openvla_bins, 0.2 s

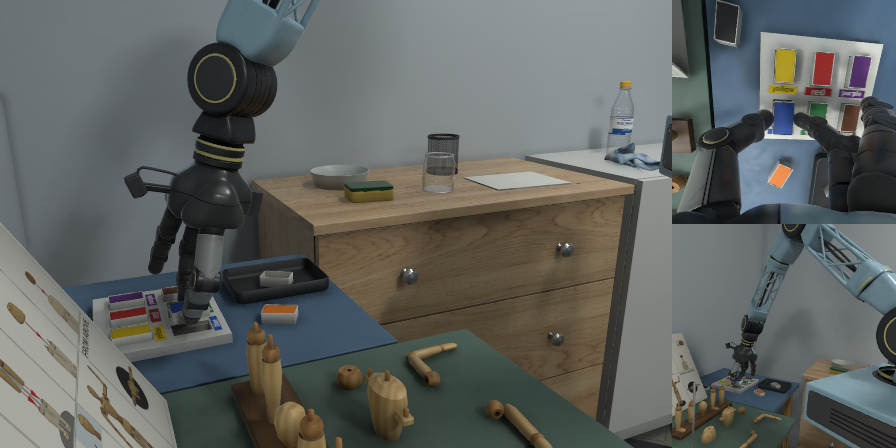R -189 94 738, -24 95 22, -39 -30 87, 26, tips 0 -26 176, 30 105 171, 0 23 178, -30 105 171. Base. Camera 349, -1 -96 -28

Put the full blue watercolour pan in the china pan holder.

128 129 127 128 130 129 19 128 128 128 128 128 128 128 128 128 128 128 128 128 128 128
